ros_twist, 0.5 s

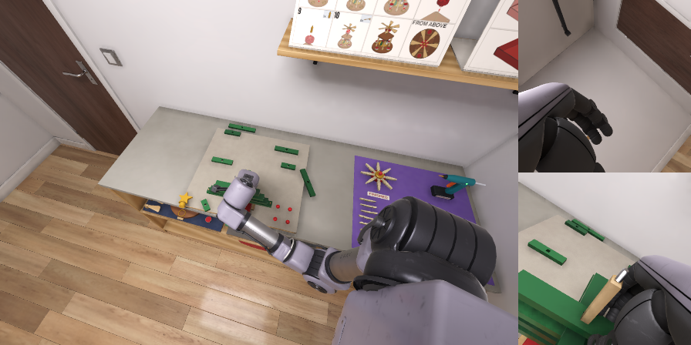R 442 -358 177, 13 2 -99, 28 -96 2, 20, tips 15 30 124, 22 65 125, 5 65 125, -12 43 55, -28 40 50. L 478 295 345, 68 8 -72, -73 12 -67, 42, tips 15 -18 124, 23 -76 125, 5 -75 125, -13 -76 122, -34 -76 109. Base. Head -60 58. Camera 194 -60 894, 27 -46 -84, -87 -50 0

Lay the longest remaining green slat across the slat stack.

right_twist: {linear: {x: -0.001, y: 0.000, z: -0.016}, angular: {x: 0.00, y: 0.00, z: 0.00}}
right_gripper: {position: 0.006}
right_thumb: {thumb_x: 0.003, thumb_y: -0.002, thumb_z: 0.000}
right_index: {index_x: 0.000, index_y: 0.000, index_z: 0.000}
right_middle: {middle_x: 0.000, middle_y: 0.000, middle_z: 0.000}
right_ring: {ring_x: 0.000, ring_y: 0.000, ring_z: 0.000}
right_little: {little_x: 0.000, little_y: 0.000, little_z: 0.000}
left_twist: {linear: {x: 0.000, y: 0.000, z: 0.000}, angular: {x: 0.00, y: 0.00, z: 0.00}}
left_gripper: {position: 0.042}
left_thumb: {thumb_x: 0.000, thumb_y: 0.000, thumb_z: 0.000}
left_index: {index_x: 0.000, index_y: 0.000, index_z: 0.000}
left_middle: {middle_x: 0.000, middle_y: 0.000, middle_z: 0.000}
left_ring: {ring_x: 0.000, ring_y: 0.000, ring_z: 0.000}
left_little: {little_x: 0.000, little_y: 0.000, little_z: 0.000}
cmd_vel: {linear: {x: 0.000, y: 0.000}, angular: {z: 0.000}}
head: {pan: 0.00, tilt: 0.00}
